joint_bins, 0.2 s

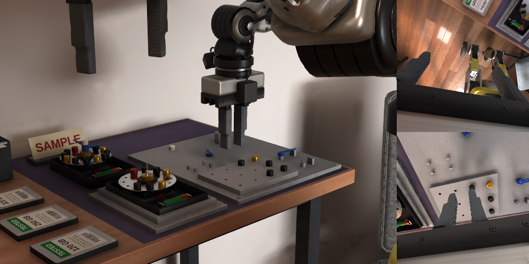R joints 90 39 -101 111 -94 79 87, 401 -130 918, 0 0 -100, -25 -97 0, 22. L joints -8 122 33 125 -51 89 -134, 298 271 1142, 0 0 -100, 0 -100 0, 110. Torso joints 429. Base. Camera -190 824 1266, 55 -79 -28, -82 -57 -1

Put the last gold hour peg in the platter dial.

130 150 121 141 124 123 119 51 128 128 128 128 128 128 128 255 128 128 128 128
